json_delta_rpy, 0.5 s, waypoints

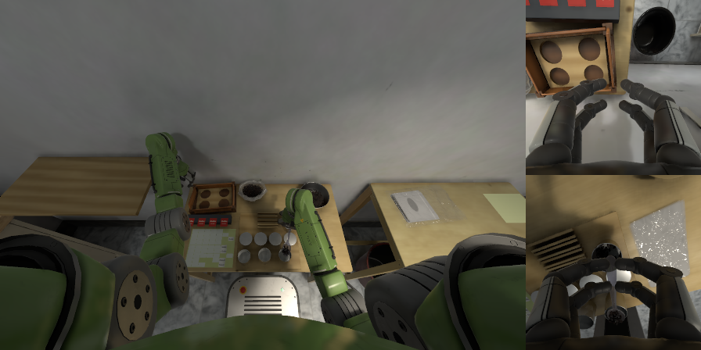R 376 -128 85, 5 -4 -100, -30 -95 2, 5, tips 18 -12 131, 18 10 130, -18 9 130, -18 -10 131. L 556 365 149, 0 0 -100, 1 100 0, 19, tips 18 17 146, 18 -17 146, -18 -17 147, -18 17 146. Base. Head 0 55. Camera 107 1 852, 57 0 -82, 0 -100 0

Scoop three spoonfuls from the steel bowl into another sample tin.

{"right": {"position": {"x": -26.7, "y": 6.3, "z": 47.5}, "rotation": {"roll": -9.0, "pitch": -28.7, "yaw": 2.2}, "grip": 0.03, "thumb": {"thumb_x": 0.0, "thumb_y": 0.7, "thumb_z": -0.8}, "index": {"index_x": 0.0, "index_y": -0.6, "index_z": 0.3}, "middle": {"middle_x": 0.0, "middle_y": -0.6, "middle_z": -0.5}, "ring": {"ring_x": 0.0, "ring_y": 1.5, "ring_z": -0.8}}, "left": {"position": {"x": -0.9, "y": 0.0, "z": 0.6}, "rotation": {"roll": 0.0, "pitch": -0.1, "yaw": 0.0}, "thumb": {"thumb_x": 0.0, "thumb_y": -0.2, "thumb_z": 0.1}, "index": {"index_x": 0.0, "index_y": 0.1, "index_z": 0.0}, "middle": {"middle_x": 0.0, "middle_y": -0.3, "middle_z": -0.5}, "ring": {"ring_x": 0.0, "ring_y": 0.0, "ring_z": 0.1}}}
